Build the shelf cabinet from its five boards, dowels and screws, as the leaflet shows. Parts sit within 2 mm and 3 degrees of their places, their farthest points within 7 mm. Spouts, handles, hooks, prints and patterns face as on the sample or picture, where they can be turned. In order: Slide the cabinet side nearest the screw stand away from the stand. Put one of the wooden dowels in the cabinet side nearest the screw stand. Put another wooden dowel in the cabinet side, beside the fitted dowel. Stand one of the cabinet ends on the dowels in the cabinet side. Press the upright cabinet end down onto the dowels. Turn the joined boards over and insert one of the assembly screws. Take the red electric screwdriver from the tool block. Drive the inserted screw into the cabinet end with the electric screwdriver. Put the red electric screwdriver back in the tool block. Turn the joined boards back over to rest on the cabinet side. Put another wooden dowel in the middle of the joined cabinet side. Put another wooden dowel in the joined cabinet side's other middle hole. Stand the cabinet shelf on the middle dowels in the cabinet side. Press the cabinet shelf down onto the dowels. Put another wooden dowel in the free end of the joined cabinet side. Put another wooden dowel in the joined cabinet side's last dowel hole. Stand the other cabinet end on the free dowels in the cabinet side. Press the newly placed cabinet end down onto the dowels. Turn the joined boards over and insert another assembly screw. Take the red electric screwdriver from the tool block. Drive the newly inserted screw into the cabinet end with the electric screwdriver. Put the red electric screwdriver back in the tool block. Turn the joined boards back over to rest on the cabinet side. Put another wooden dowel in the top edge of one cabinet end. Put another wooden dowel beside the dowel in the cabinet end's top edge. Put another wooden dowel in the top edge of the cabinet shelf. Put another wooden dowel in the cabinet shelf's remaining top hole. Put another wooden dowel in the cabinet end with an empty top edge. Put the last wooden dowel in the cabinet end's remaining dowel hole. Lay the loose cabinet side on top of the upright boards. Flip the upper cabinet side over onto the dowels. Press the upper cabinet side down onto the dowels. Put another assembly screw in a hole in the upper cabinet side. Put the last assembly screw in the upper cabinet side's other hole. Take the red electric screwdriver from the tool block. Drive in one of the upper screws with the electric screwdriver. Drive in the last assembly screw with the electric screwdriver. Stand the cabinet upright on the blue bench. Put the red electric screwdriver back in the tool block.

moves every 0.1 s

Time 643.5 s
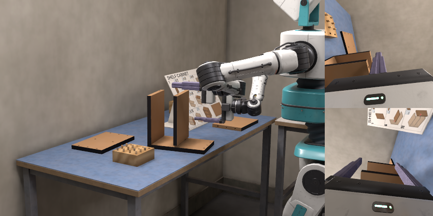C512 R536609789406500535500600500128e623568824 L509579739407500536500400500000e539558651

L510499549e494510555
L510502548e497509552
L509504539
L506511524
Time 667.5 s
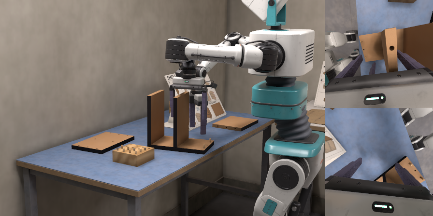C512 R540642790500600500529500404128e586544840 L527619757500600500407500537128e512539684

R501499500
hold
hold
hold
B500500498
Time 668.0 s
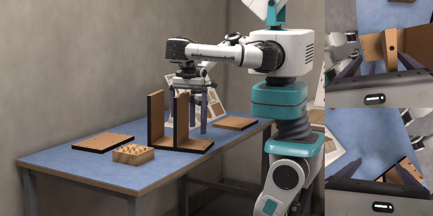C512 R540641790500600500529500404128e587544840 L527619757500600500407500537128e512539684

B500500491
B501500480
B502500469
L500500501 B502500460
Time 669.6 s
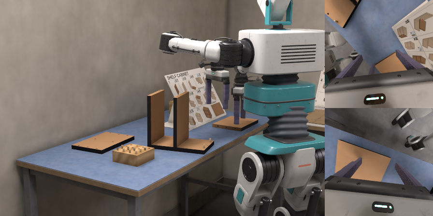C512 R599642837500600500459500409128e664544845 L567619821500600500454500589128e507540772

B504500442
B503499449
R499500500 B502499458
B502500467
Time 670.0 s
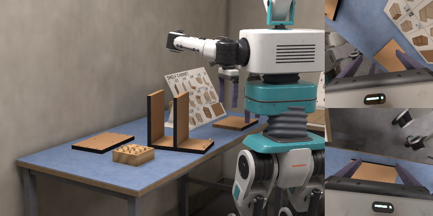C512 R613642841500600500447500415128e681544839 L579619829500600500466500594128e515540792

L499500499 B501500477
B501500487
R499500500 L499500500
L499500500
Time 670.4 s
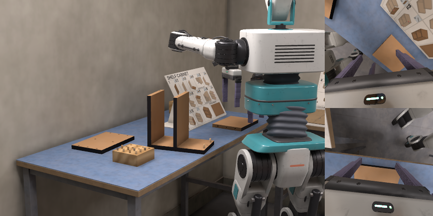C512 R618642841500600500443500418128e686544836 L583619831500600500471500596128e517540797

hold
hold
hold
L498505509500506500500
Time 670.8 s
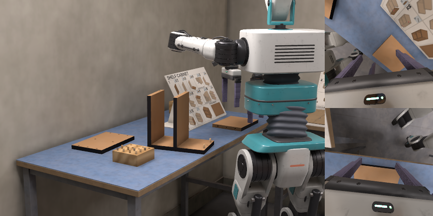C512 R617642841501600500444500417128e685544836 L583619831500600500471500596128e517540797

L495511520500513500500
L492518531500520500500
L489524540500526500500
L488527546501530500500
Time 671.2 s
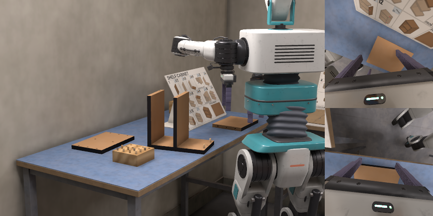C512 R617642841501600500444500417128e685544836 L580627844500600499500501600128e521545800

L488527549501531500500e523516513
L488526548501530500500e526515513
L489525544502528500500
L492519533502522500500
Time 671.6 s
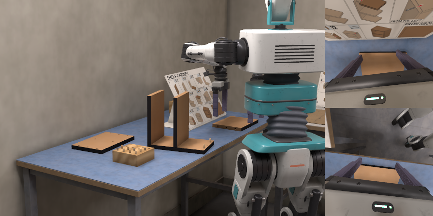C512 R617642841501600500444500417128e685544836 L575638864500600499544501590128e532553805

L495511522502514501500
L498506512502507501500
L499502504501502500500
hold
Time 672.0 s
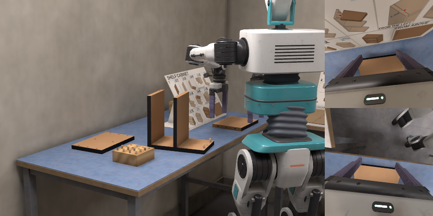C512 R617642841501600500444500417128e685544836 L573642870500600500556500583128e537556807

hold
R496507501 L501507500
R492514502500499501500 L502514499
R494517502 L501518499
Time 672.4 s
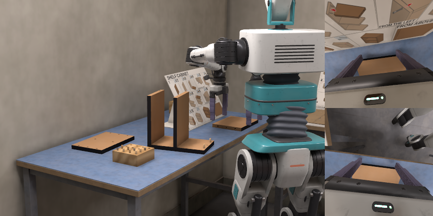C512 R615646842500600500444500417128e684546836 L574646870500600500556500583128e538558807

R498517501 L500517500
R498514501 L503514498
R496510503 L505508497500500499500
R493504505501500501500 L507503495499501499500
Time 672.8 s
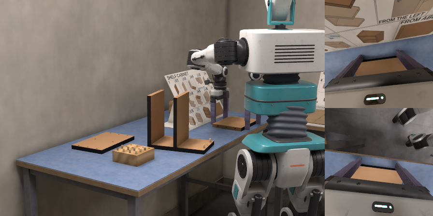C512 R614651843500600500444500417128e681550836 L575651869501600500556500583128e539561806

R491501505502499502500 L508500494499501498500
R490499507 L510499493
R487496509502499503500 L514498492498501497500
R487488509 L516491492
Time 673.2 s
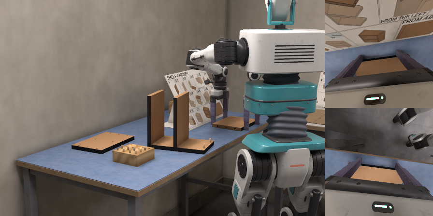C512 R613651843500600500445500416128e680551836 L574650868500600500555500583128e538561806

R488479509 L517483491498501496500e496488501
R490474507505496503500e500481501 L517478486500498495500
R492474506507492502500 L516478480502494494500
R494478504509487501500 L516482474505489493500
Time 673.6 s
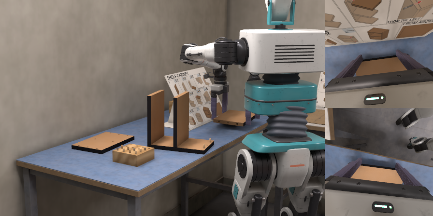C512 R614643843502600505452505412128e681545836 L574641865501600506548494588128e531554804

R495482503511484501500 L516486470507486492500
R494483502512482501500 L517488468508485491500
R493483501512481501500 L517488468508485491500
R491484500511481502500 L518488468508485492500
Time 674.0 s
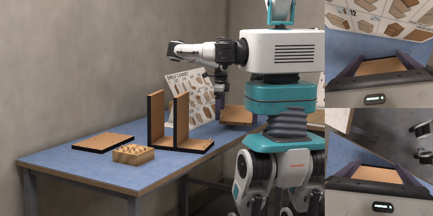C512 R618638843505598521476521405128e681539836 L573637853502598522524478595128e516550796

R490484499511481503500 L519488469509485493500
R489484498512480504500e501485498 L520487470510485494500
R488484497511480504500e502485498 L520487471510485494500
R486484496511480505500e501487497 L520488472510486494500
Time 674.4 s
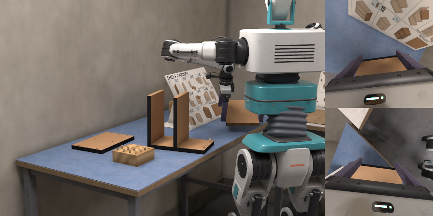C512 R620633842500593537502537407128e682533835 L574632841496593537498463593128e509549791

R485485495510481505500 L521488475510487495500
R484487495508483505500 L520489481508490495500
R484489495505487505500 L520491488507494495500
R484493494502491505500 L519494494504498495500
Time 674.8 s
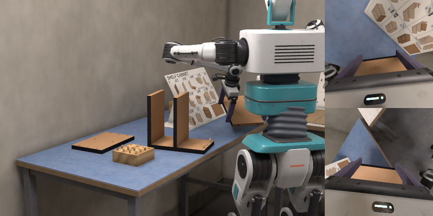C512 R621630842493589546517546413128e684529835 L575630833489589545483454587128e511552792

hold
hold
hold
B499500503
B494500510
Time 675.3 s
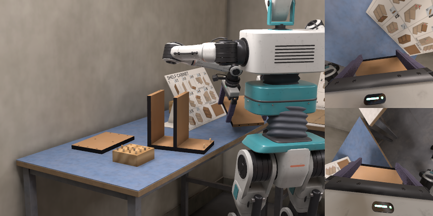C512 R620630842492589546519546413128e684529835 L575630832488588545481453586128e511552792

B488500520
B481500531
R482495493 L515495503 B476499541
B471498550
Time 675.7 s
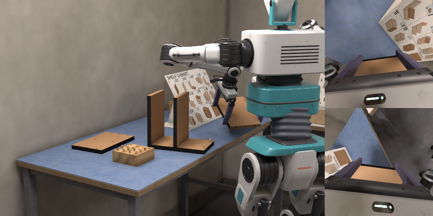C512 R613630834489589545526546415128e676529832 L568630820484588544474453585128e508552774

B466498558
B462498565
R484495491499495506500 B459498570
L515496506 B457497574
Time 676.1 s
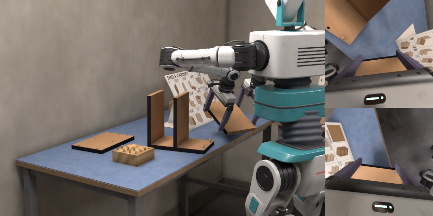C512 R598630814480589542542546422128e661529825 L557630792476588540458453578128e507552734

L515496507 B455496577
B455496578
B455497577
B457497574
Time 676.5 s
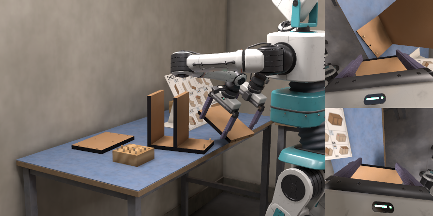C512 R585630783469588535561547436128e645529812 L552630750466588533439453564128e517552687

R488496487 B459497571
B462498566
B465498560
B470498552
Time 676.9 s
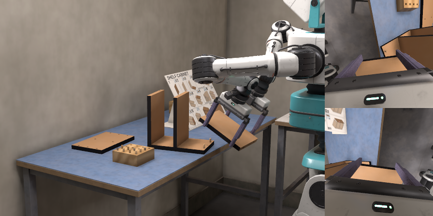C512 R582630758463588528573547450128e634529798 L556630720460588525427453550128e534552650

B475499543
R492496486 B481500533
R492496485496496503500 L509496515 B486500523
B493500513
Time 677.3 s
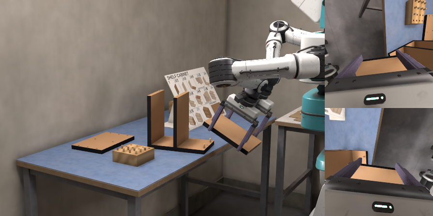C512 R582630747461588525577547457128e629529790 L559630706458588521423453543128e546552632

R493496486 L508496516
hold
hold
hold
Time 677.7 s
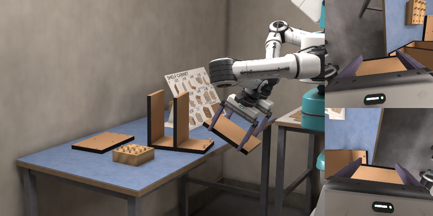C512 R581630747461589525577546457128e629529790 L559630707458588521423453543128e547552631

hold
R493496484
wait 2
R488493488498495508500 L505492518507503503500
R483489493501494513500 L500488522510502508500
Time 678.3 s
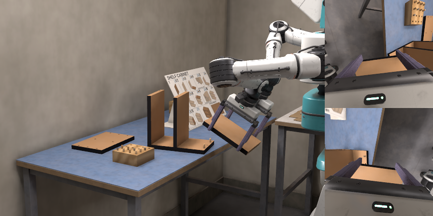C512 R581629748458587526576549458128e629529790 L558629707456587522424450542128e547552632

R480485497504494517500 L497485526512502512500
R477483499506493520500 L494483527513502516500
R475482500507492521500 L493482528513501518500
R475482500507491521500e499516503 L493482529513502518500
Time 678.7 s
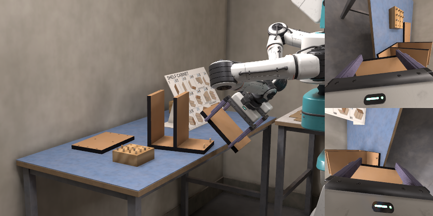C512 R574625753440573533564569466128e628532790 L553624712438572530436431534128e548556639

R476481500507491521500e503524508 L493481529513503518500
R476481499507491521500e507530512 L494481529512503519500
R476481499507491521500e510533513 L493481529511502519500
R477482499508491521500 L494481529511503519500
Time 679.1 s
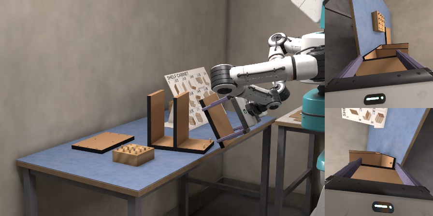C512 R565617761419543539539590482128e631545795 L546617719417543535462409518128e550560649

R477481499508491521500e513532510 L494481529511503520500
R477482498508490521500e518535512 L494482528510503520500
R480484498507491519500e513528506 L495484528508504518500e510510521
R482488495507491516500e508522502 L497487525507504516500e509516512
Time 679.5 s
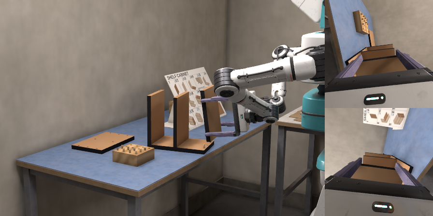C512 R557611769409512540511599495128e638558799 L540610726408511536490401505128e554565657

R486497489505492511500e507522500 L500497520505504511500e508520506
R492506486503493505500e506520499 L504505517502504505500e507518501
R495505484502493502500e503511498 L507504515500505502500e504510501
hold
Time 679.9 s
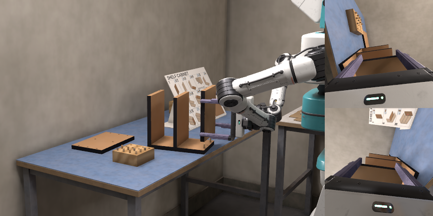C512 R554612771408500538500600500128e642566799 L538612728406500535501400500128e557573657

hold
hold
R495501482 L507501513500504500500
R494505481502493499500e501506499 L507504513e504508501
